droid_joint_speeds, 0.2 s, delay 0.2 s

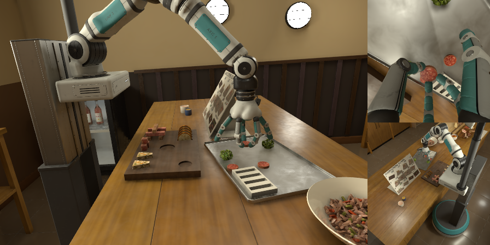R joints 21 53 85 0 42 73, 631 -217 83, 1 0 -100, -8 -100 0, 33, tips 0 -25 146, 92 -30 144, 15 20 147, -14 20 146, -95 -31 143. Torso joints 878. Base. Camera 426 -957 402, 0 95 -30, 100 -2 -7

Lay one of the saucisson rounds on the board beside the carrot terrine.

[0.23, -0.36, 0.73, 0.06, -0.37, -0.87, 0.88, 0.000, 0.000, 0.000, 0.000, 0.000, 0.000, 0.000, 0.000, 0.000, 0.000, 0.000, 0.000, 0.000, 0.000, 0.000, 0.000, 0.000, 0.000, 0.00]
